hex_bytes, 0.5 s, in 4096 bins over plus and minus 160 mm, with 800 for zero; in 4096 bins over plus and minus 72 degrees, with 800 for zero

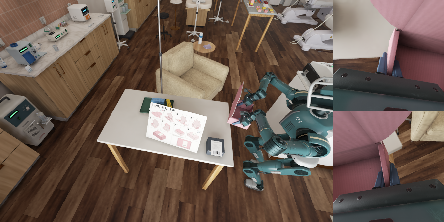R 650 1009 932, -50 84 23, 43 0 90, 9. L 554 1009 723, -50 83 24, 43 0 90, 9. Base. Camera 1929, 0 76 64, 100 0 0

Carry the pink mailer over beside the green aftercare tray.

800800800800800800EE8800800800800800800EE9665C01751
